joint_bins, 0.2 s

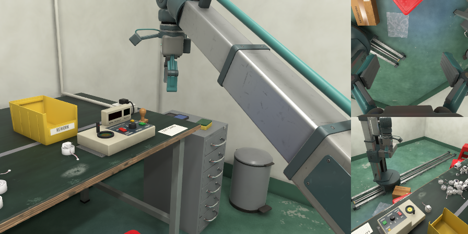R joints 67 115 185 172 0 -115 -67, 343 -678 297, 0 0 -100, 0 -100 0, 96. Torso joints 405. Base. Camera 417 102 473, -11 -94 -31, -99 10 5

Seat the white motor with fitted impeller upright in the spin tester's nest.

128 128 128 128 128 128 128 255 128 96 91 145
